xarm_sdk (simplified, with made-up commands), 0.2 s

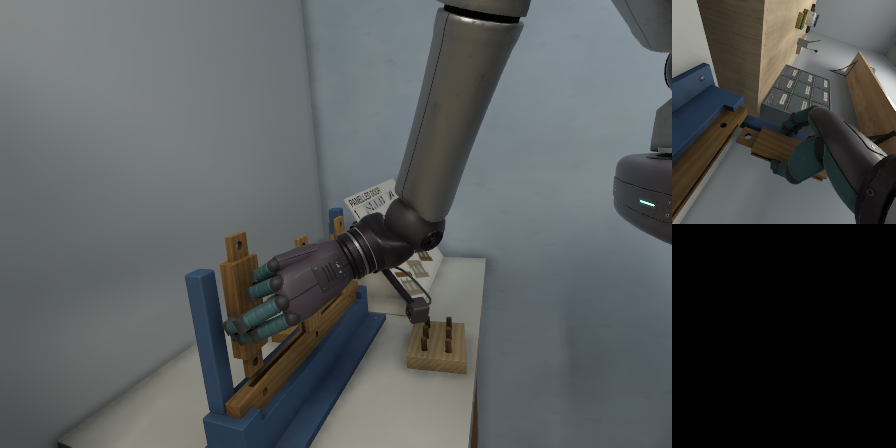R 584 236 182, 92 3 -39, -3 100 2, 37, tips 15 21 124, 23 73 125, 7 73 125, -10 43 56, -22 42 51. Base. Camera 314 571 377, 39 -90 -21, -92 -38 -9
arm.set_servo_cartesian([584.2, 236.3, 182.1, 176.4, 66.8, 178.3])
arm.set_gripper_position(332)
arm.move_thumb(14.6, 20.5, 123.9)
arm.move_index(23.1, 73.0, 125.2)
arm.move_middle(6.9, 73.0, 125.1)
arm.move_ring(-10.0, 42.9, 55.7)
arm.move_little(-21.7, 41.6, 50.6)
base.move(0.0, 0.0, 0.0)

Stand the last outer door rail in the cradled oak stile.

arm.set_servo_cartesian([584.0, 236.2, 180.4, 176.9, 66.6, 178.9])
arm.set_gripper_position(203)
arm.move_thumb(18.5, 60.5, 108.9)
arm.move_index(20.9, 50.1, 118.3)
arm.move_middle(5.9, 52.9, 117.9)
arm.move_ring(-10.1, 43.0, 55.6)
arm.move_little(-21.3, 41.6, 50.6)
